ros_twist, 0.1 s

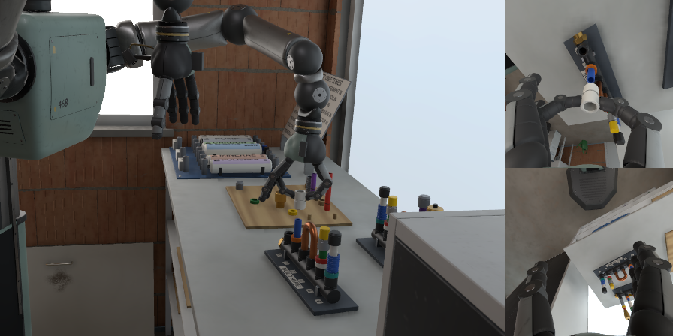R 361 -66 360, 0 0 -100, 0 100 0, 126, tips 0 -75 145, 23 74 147, 0 74 147, -23 74 147. L 583 152 166, -4 -15 -99, 100 -2 -4, 19, tips 0 21 129, 23 -78 145, 0 -16 130, -23 -78 145. Base. Camera 711 -1074 573, -18 95 -27, 98 20 4

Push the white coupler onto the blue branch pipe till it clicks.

right_twist: {linear: {x: 0.000, y: 0.000, z: 0.000}, angular: {x: 0.00, y: 0.00, z: 0.00}}
right_gripper: {position: 0.126}
right_thumb: {thumb_x: 0.000, thumb_y: 0.000, thumb_z: 0.000}
right_index: {index_x: 0.000, index_y: 0.000, index_z: 0.000}
right_middle: {middle_x: 0.000, middle_y: 0.000, middle_z: 0.000}
right_ring: {ring_x: 0.000, ring_y: 0.000, ring_z: 0.000}
left_twist: {linear: {x: 0.000, y: 0.000, z: 0.000}, angular: {x: 0.00, y: 0.00, z: 0.00}}
left_gripper: {position: 0.003}
left_thumb: {thumb_x: 0.000, thumb_y: -0.046, thumb_z: -0.035}
left_index: {index_x: 0.000, index_y: 0.000, index_z: 0.000}
left_middle: {middle_x: 0.000, middle_y: 0.062, middle_z: -0.066}
left_ring: {ring_x: 0.000, ring_y: 0.000, ring_z: 0.000}
cmd_vel: {linear: {x: 0.000, y: 0.000}, angular: {z: 0.00}}
